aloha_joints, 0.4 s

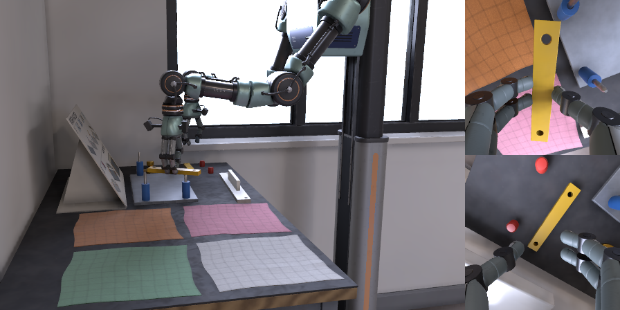R joints 9 6 97 6 -105 -39, 465 -269 115, 0 0 -100, 77 64 0, 42, tips 0 -30 146, 12 29 146, -12 29 147. L joints 30 0 68 0 -98 64, 578 241 125, 0 1 -100, -44 -90 -1, 18, tips 0 18 145, 12 -17 147, -12 -17 146. Torso joints 856. Base. Camera 685 1587 426, -20 -96 -19, -98 20 1
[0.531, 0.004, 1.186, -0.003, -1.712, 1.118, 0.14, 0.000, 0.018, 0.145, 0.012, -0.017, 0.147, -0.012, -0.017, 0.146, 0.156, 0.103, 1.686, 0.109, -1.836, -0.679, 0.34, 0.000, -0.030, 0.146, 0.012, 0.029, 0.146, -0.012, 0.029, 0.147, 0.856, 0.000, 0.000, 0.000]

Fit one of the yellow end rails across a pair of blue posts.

[0.559, -0.047, 1.134, -0.041, -1.689, 1.365, 0.02, 0.000, -0.003, 0.136, 0.012, 0.000, 0.140, -0.012, -0.001, 0.140, 0.166, 0.078, 1.635, 0.081, -1.799, -0.398, 0.33, 0.000, -0.030, 0.145, 0.012, 0.029, 0.146, -0.012, 0.029, 0.147, 0.856, 0.000, 0.000, 0.000]
